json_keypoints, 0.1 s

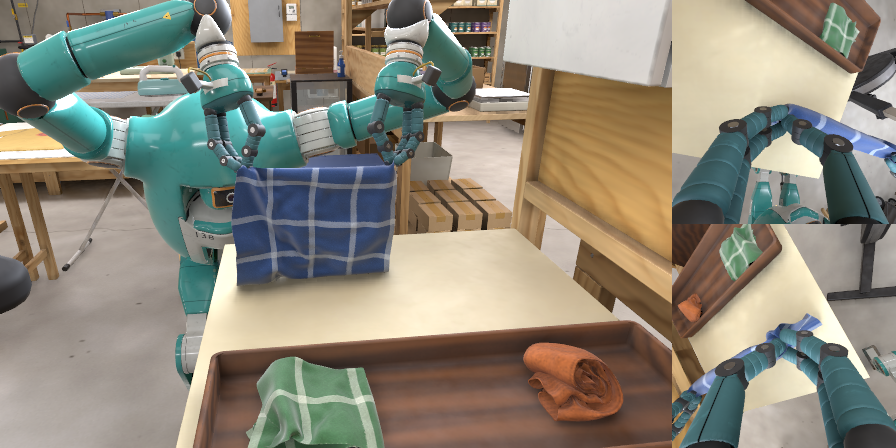R 481 66 1019, 42 15 -89, -48 -79 -36, 0, tips 0 -7 146, 12 4 147, -12 4 147. L 492 304 1017, 40 -20 -90, 25 -91 32, 0, tips 0 6 145, 12 -4 147, -12 -4 147. Base. Camera 1220 83 1219, -91 16 -39, 18 98 -1
{"right": {"points": [430.4, 48.2, 1126.5, 486.1, 74.3, 1023.0, 476.5, 58.4, 1015.7], "thumb": [0.0, -6.8, 145.6], "index": [11.5, 3.6, 146.8], "middle": [-11.5, 4.0, 147.2]}, "left": {"points": [444.5, 328.3, 1124.6, 494.6, 294.9, 1020.3, 489.5, 313.2, 1013.9], "thumb": [0.0, 5.7, 144.8], "index": [11.5, -4.0, 146.7], "middle": [-11.5, -3.8, 147.1]}, "base": [0.0, 0.0, 0.000]}

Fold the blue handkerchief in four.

{"right": {"points": [472.4, 46.0, 1094.6, 526.3, 70.6, 989.8, 515.9, 55.1, 982.7], "thumb": [0.0, 12.8, 134.8], "index": [11.5, -11.7, 139.1], "middle": [-11.5, -12.3, 139.2]}, "left": {"points": [486.0, 323.9, 1094.6, 534.6, 292.7, 989.0, 529.5, 311.1, 983.1], "thumb": [0.0, -12.0, 135.4], "index": [11.5, 10.7, 139.6], "middle": [-11.5, 12.0, 139.1]}, "base": [-0.2, 0.1, 0.000]}
